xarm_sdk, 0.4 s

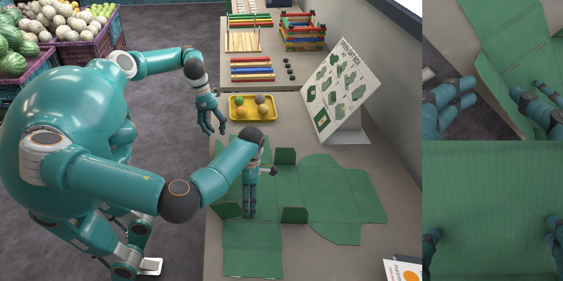R 543 -36 17, 0 0 -100, 5 -100 0, 126, tips 0 -73 145, 12 73 146, -12 73 146. L 416 175 114, 30 -19 -93, 79 -49 35, 40, tips 0 29 145, 12 -28 147, -12 -28 147. Base. Camera 535 -711 790, -12 77 -63, 99 12 -4
right.set_servo_cartesian([542.9, -35.9, 16.5, -179.9, -0.2, 3.0])
right.set_gripper_position(850)
right.move_thumb(0.0, -73.0, 145.4)
right.move_index(11.5, 72.9, 146.2)
right.move_middle(-11.5, 73.1, 146.1)
left.set_servo_cartesian([416.4, 175.0, 113.6, 159.2, -0.1, 58.2])
left.set_gripper_position(267)
left.move_thumb(0.0, 29.0, 145.5)
left.move_index(11.5, -27.9, 146.7)
left.move_middle(-11.5, -27.6, 146.8)
base.move(0.0, 0.0, 0.0)

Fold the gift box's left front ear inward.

right.set_servo_cartesian([542.7, -37.2, 6.6, -179.2, 0.1, 3.1])
right.set_gripper_position(768)
right.move_thumb(0.0, -72.0, 145.4)
right.move_index(11.5, 66.8, 148.3)
right.move_middle(-11.5, 67.1, 148.1)
left.set_servo_cartesian([407.4, 173.8, 79.7, 159.3, -0.1, 58.2])
left.set_gripper_position(268)
left.move_thumb(0.0, 29.2, 145.6)
left.move_index(11.5, -28.2, 146.8)
left.move_middle(-11.5, -27.9, 146.8)
base.move(0.0, -0.1, 0.0)
